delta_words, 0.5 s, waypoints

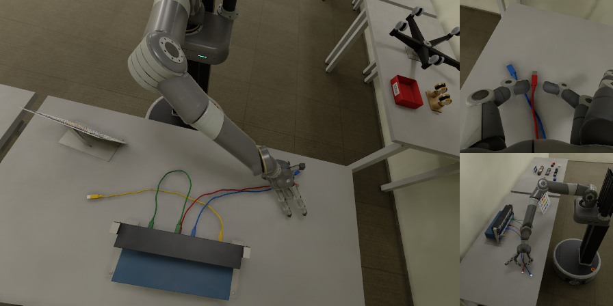R 408 776 234, 74 67 -4, -1 -6 -100, 22, tips 0 -24 158, 30 125 157, 0 22 160, -30 123 158. Base. Camera 820, 16 90 41, 98 -18 0

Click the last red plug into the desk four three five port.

R right 17 down 32 away 1 tipnear 3 cw 2 open 1t500499501i500500500m500500500r500502499 B500500500
